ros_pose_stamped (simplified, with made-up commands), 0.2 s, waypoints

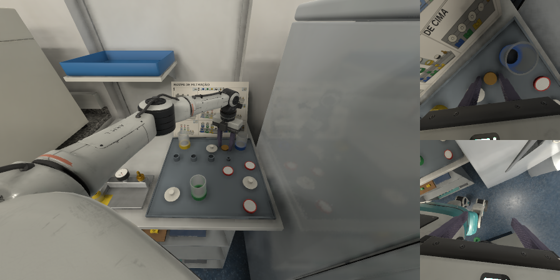R 161 -243 1179, 0 0 -100, 0 -100 0, 128. L 635 255 885, 0 0 -100, -4 -100 0, 50. Base. Head 31 40. Camera 142 44 1371, 65 40 -64, 52 -85 0
right_pose: {position: {x: 0.1607, y: -0.2432, z: 1.1790}, orientation: {x: -1.000, y: 0.001, z: -0.001, w: 0.000}}
right_gripper: {position: 0.1280}
left_pose: {position: {x: 0.6346, y: 0.2554, z: 0.8849}, orientation: {x: 1.000, y: -0.020, z: 0.000, w: 0.001}}
left_gripper: {position: 0.0503}
base: {forward: 0.0000, left: 0.0000, turn_left: 0.000}
head: {pan: 0.549, tilt: 0.699}

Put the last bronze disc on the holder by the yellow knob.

right_pose: {position: {x: 0.1607, y: -0.2426, z: 1.1789}, orientation: {x: -1.000, y: 0.001, z: -0.001, w: 0.000}}
left_pose: {position: {x: 0.6346, y: 0.2551, z: 0.8851}, orientation: {x: 1.000, y: -0.018, z: 0.001, w: 0.002}}
left_gripper: {position: 0.0002}
